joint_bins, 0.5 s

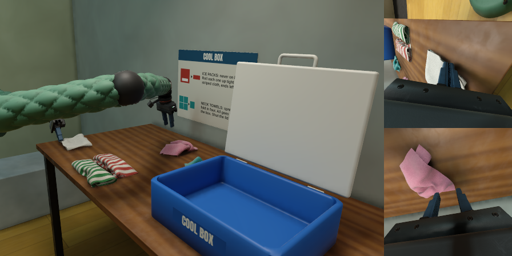R joints 106 39 -110 78 -83 73 -137, 978 -294 133, 21 0 -98, 10 99 2, 39. L joints 81 62 -91 123 116 -53 37, 602 141 32, -14 -69 -71, 14 70 -71, 3. Torso joints 531. Camera -76 -1317 525, 74 61 -27, 64 -77 3

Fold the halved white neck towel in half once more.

128 128 128 128 128 128 128 91 131 130 127 121 136 123 118 10 129
